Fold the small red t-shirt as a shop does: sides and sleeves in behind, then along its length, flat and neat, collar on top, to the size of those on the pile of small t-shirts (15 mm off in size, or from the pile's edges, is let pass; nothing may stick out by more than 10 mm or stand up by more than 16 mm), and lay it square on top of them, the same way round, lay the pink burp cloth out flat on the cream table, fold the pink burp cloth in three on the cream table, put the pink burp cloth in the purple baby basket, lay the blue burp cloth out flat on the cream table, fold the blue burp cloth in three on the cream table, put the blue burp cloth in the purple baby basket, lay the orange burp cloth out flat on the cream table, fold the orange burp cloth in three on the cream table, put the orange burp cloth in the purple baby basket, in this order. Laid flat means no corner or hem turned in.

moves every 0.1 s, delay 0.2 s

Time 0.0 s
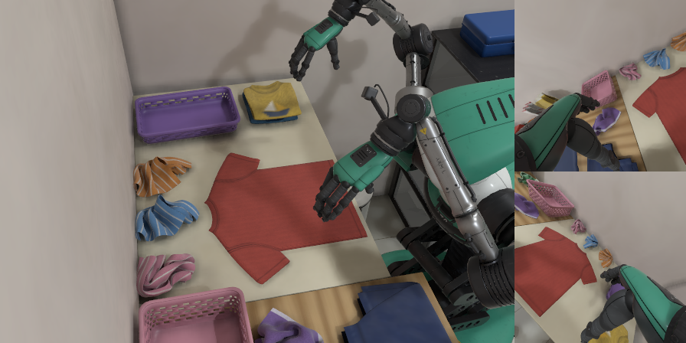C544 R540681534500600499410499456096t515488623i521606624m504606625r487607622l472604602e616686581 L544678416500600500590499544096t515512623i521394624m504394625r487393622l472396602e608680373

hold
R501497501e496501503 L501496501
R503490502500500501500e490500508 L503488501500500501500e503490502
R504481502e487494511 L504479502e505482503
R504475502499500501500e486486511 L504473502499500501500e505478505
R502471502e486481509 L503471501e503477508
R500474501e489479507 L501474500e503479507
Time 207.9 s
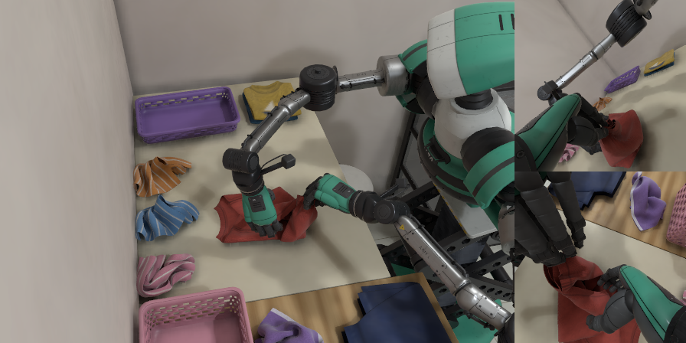C544 R512737457522577560517557420059t515509624i521584626m504584625r487585622l473587609e540683517 L536719452460585534565553445000t515461625i520449626m504452626r487453622l473451609e619697352

hold
R503500502
R505500503e499497507
R506500504
R506500505
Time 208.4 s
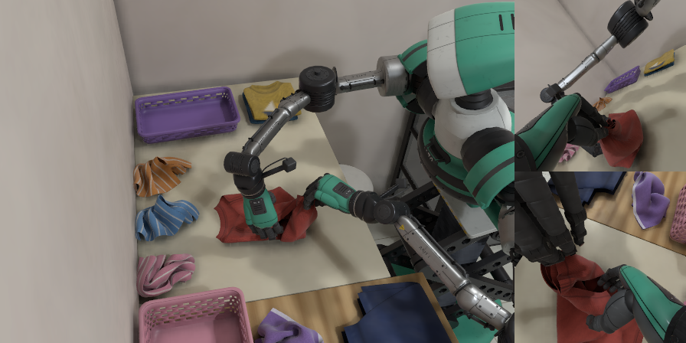C544 R513738457522577560517557420059t515509624i521584626m504584625r487585622l473587609e540684518 L536719452460585534565553445000t515461625i520449626m504452626r487453622l473451609e619697352

R505501507 L501500500
R504500509
R502500510
R501500511
R499500511
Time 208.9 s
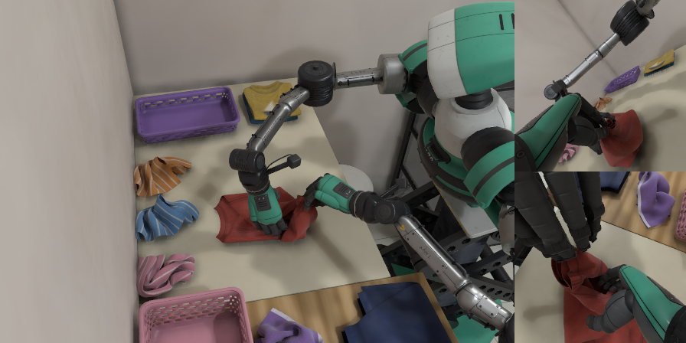C544 R516739461522577560517557420059t515509624i521584626m504584625r487585622l473587609e539683523 L537719452460585534565553445000t515461625i520449626m504452626r487453622l473451609e619697352

R498499511
R498499510
R498499510
R499498508
R499497506
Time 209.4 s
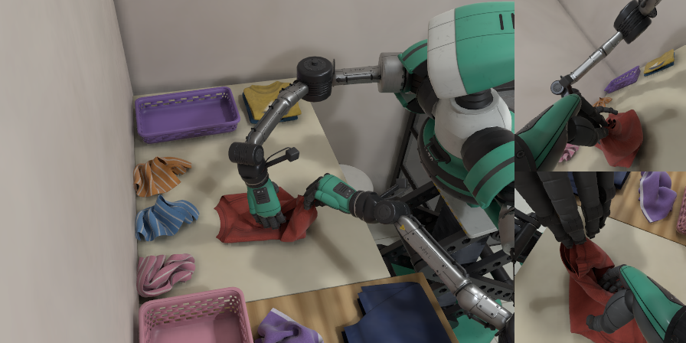C544 R515739466522577560517557420059t515509624i521584626m504584625r487585622l473587609e539683529 L537719452460585534565553445000t515461625i520449626m504452626r487453622l473451609e619697352

R499495504
R500494503
hold
R500498500
R500499500
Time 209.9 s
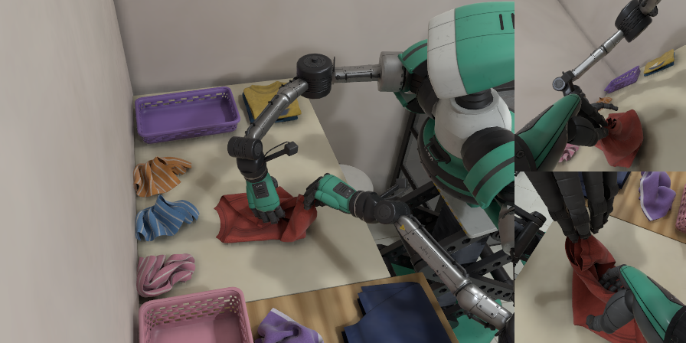C544 R515737469522577560517557420059t515509624i521584626m504584625r487585622l473587609e539683531 L537719452460585534565553445000t515461625i520449626m504452626r487453622l473451609e619697352

hold
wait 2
R500499499504500500500t500501500r500498500l500498500
R500498499507501500500t500502500i500498500m500498500
R501498498508502500500t500505500m500499500r500494500l500494500
R500499498508502500500t500502500m500498500r500499500l500499500
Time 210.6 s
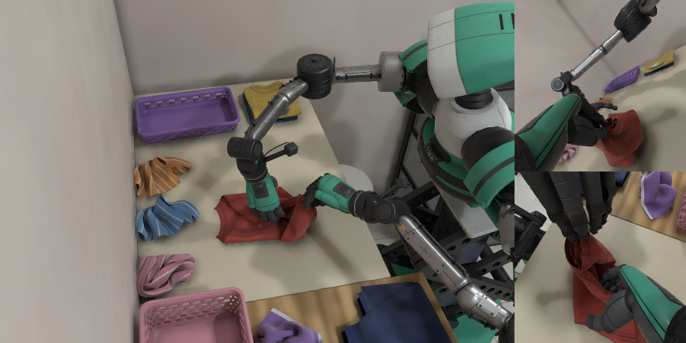C544 R515736469523575562517560422059t515510624i521584626m504584625r487584622l473586609e539682530 L537719452460585534565553445000t515461625i520449626m504452626r487453622l473451609e619697352

R500499499508501500500t500503500i500499500m500499500r500496500l500496500
R500499499508501500500t500507500i500496500m500497500r500496500l500496500
R501500499509501500500t500501500i500499500m500499500r500499500l500499500
R501500498509501500500t500504500i500497500m500498500r500497500l500497500e502496482
R500500498508501500500t500498500i500499500r500502500l500502500
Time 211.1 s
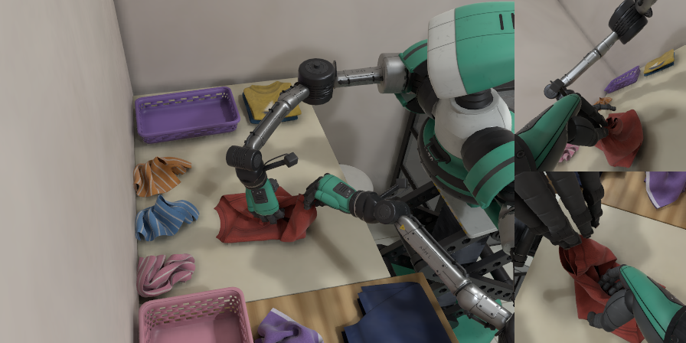C544 R514735469525565572514571431049t515516624i521580626m504581625r487578622l473580609e539681523 L537719452460585534565553445000t515461625i520449626m504452626r487453622l473451609e619697352

R500499499507502500500t500498500
R500500499505501500500m500499500
hold
hold
Rt500502500i500498500m500497500r500497500l500498500
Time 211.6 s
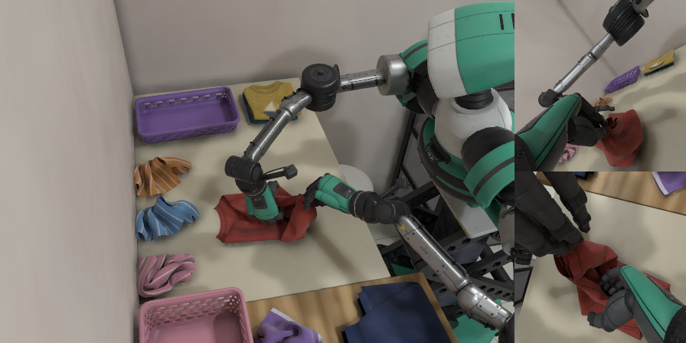C544 R514735468526555579513579440050t515515624i521579626m504580625r487580622l473581609e540680515 L537719452460585534565553445000t515461625i520449626m504452626r487453622l473451609e619697352

Rt500504500m500499500r500494500l500494500
Rt501510499i500495500m500498500
Rt500502500i500498500r500498500l500498500
Rt500501500i500497500m500497500
Rt500501500m500499500r500497500l500497500
R501500500t500506499i500496499m500499500r500496500l500496500
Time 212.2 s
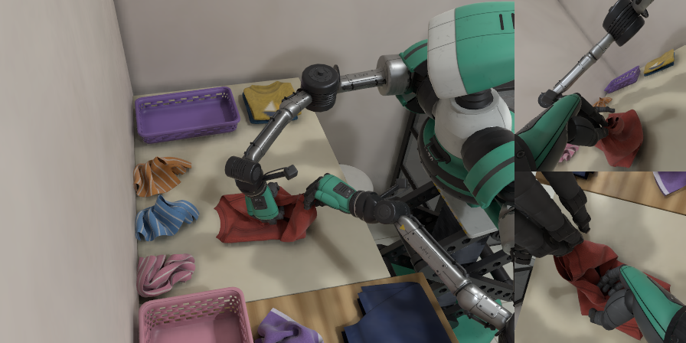C544 R514735468526556579513579440041t515520624i521575626m504577625r487575622l472577609e540681515 L537719452460585534565553445000t515461625i520449626m504452626r487453622l473451609e619697352

R501500499t500502500i500497500m500496500r500497500l500498500
Rt500502500i500497500m500499500r500497500l500497500
Rt500508499i500495500m500497500r500497500l500497500
R500500500t500499500i500499500m499500500r500500499l500500501
Rt500503500i500498500m500498500r500497500l500497500
Rt500498501m500498500r500499500l500499500
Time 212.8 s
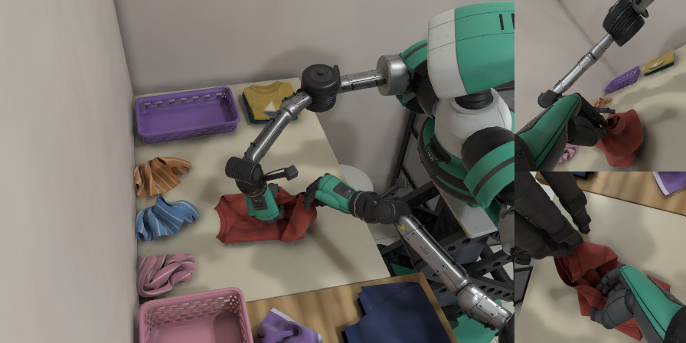C544 R515735468526556579513579440032t515525624i521570625m504574625r487569622l472572609e541681514 L537719452460585534565553445000t515461625i520449626m504452626r487453622l473451609e619697352

R500500500m500499500r500497500l500497500
Rt500507499i500495499m500498500r500497500l500497500
Rt499500500i501500500m500499500r500501500l500501500
Rt500498500i500502500m500497500
hold
Rt500498500
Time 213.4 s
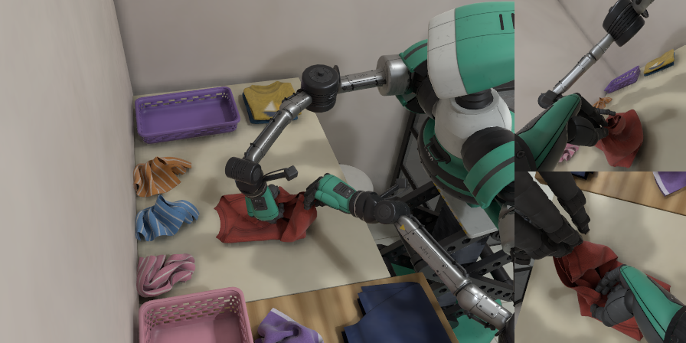C544 R515735468526556579513579440024t515529624i521565625m504571625r487566622l472568609e541681514 L537719452460585534565553445000t515461625i520449626m504452626r487453622l473451609e619697352

hold
R501500500r500501500l500501500
R503500500 L501500500
R505500500t500499500m500501500r500501500 L502500500
R506500500 L503499500
R504500501t500500501 L503499500
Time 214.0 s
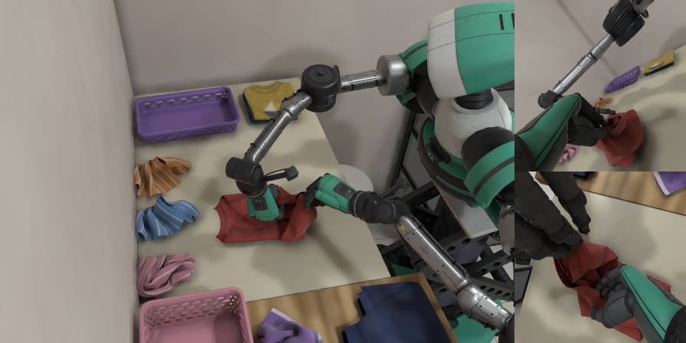C544 R515736468526556579513579440028t515525624i521569625m504568625r487569622l472571609e540681515 L537719452460585534565553445000t515461625i520449626m504452626r487453622l473451609e619697352

R502500503 L502500500
R500500505t500502500i500499500m500499500r500495500l500496500 L501500500
R500501505t500501499r500499500l500499500 L501500500
R500501505t500504499i500500501m501500500r500497500l500497500
R500500505t500501500i500499500m500499500r500501500l501500500
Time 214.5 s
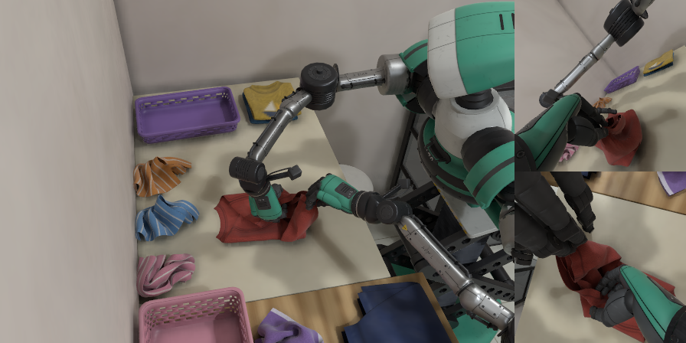C544 R517736469526556579513579440029t515525625i521569625m504569625r487569622l472571609e540681517 L538719452459585534565553445000t515461625i520449626m504452626r487453622l473451609e620697352

R500500505r500497500l501497500
R500500505t500505499i500496499m500498500r500496500l500496500
R500500504t500501500i500499500m500501500r500499500l500499500
Rt500499500m500499500r500502500l500502500
hold
